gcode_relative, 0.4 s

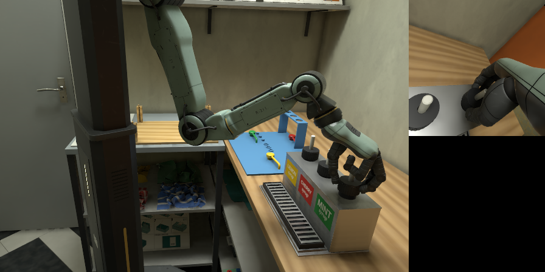R 346 -497 176, 2 -4 -100, 39 -92 4, 44, tips 19 24 149, 31 87 150, 8 87 150, -13 52 67. Base. Camera -309 -800 533, 53 77 -37, 83 -56 3

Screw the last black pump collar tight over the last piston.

G91 G1 X9.3 Y-4.6 Z-0.2 A-0.5 B0.5 C0.0 S46.7
M100 (thumb) -2.3 -12.7 2.1
M100 (index) 0.7 7.5 1.3
M100 (middle) 0.0 7.0 1.4
